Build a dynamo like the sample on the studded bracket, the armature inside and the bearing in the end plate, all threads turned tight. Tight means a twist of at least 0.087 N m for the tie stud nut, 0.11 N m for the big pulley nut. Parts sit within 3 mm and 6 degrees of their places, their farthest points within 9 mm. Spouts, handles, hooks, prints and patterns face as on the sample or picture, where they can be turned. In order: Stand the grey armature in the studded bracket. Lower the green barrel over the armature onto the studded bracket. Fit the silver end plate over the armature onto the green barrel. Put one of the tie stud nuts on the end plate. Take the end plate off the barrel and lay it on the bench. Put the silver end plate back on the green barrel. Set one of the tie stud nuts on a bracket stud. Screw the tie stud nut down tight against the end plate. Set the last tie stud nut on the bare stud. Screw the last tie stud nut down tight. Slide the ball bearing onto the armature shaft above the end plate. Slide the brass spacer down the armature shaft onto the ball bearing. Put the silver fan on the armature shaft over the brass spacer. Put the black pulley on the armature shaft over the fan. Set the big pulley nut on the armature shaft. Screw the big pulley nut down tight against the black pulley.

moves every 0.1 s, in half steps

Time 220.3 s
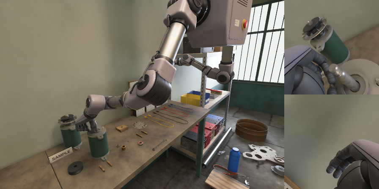C517 R544539564433565535442424530036t515522624i523573626m505573625r489540566l473538559e638552481 L420607412500600500584500445000t515465608i522446609m505456573r489460565l473462558e505534355

L498502501499582498500m500500497r500500497
L500502500499584498500t501494498i500505498m500500497r500500497l500499498
L501502502499584498500t501493497i500506497m500500497r500499498l500499498
L501500502502572499500t501495498i500504498m500500499l500500499
L501500502502532499500t500499500i500501500m500500501r500500501l500501501
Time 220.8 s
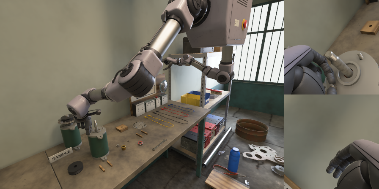C517 R544539564433565535442424530036t515522624i523573626m505573625r489540566l473538559e638552481 L420607413500600499528499404000t515465608i522445609m505456569r489459561l473461555e492526357

L500500500502488499500t500501500i500499500m500500502
L501502497499448498500
L501502497500426500500t500502500i500498500
L503502498501418502500t500502500
L502500499501416502500t500502500i500498500
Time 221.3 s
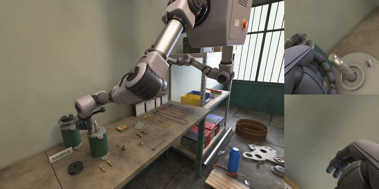C517 R544539564433565535442424530036t515522624i523573626m505573625r489540566l473538559e638552481 L420607412501600499565499424001t515466608i522444609m505456570r489459562l473462556e499530354

L502500499501416502500t500501500i500497500m500500501r500501501
L500500500501420502500t500496500i500499500m500500504r500501504l500500503
L502500499499438503500t500494500r500500504
L499500498498460501500
Lt500500499
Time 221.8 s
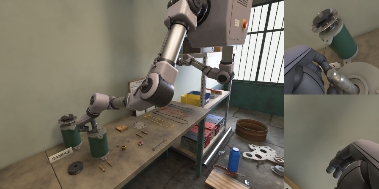C517 R544539564433565535442424530036t515522624i523573626m505573625r489540566l473538559e638552481 L421607412500600500596500473000t515464609i522442609m505456574r489460566l473462559e509538359

L497500499500506500500t501497498i500504498m500500499r500500499l500500499
L498500501500530500500m500500497r500500497l500500498
L498500501500550500500l500500498
L497500502500566500500t501496499i500503499m500500497r500500497l500500498
L498500504500578500500t501495498m500500497r500499498l500499498
